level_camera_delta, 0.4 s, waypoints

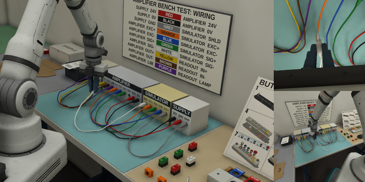R -160 611 1413, 0 100 1, 94 1 -34, 11. Base. Camera 700, 2 40 92, 100 -4 0

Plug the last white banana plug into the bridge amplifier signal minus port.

R592510505501543499489
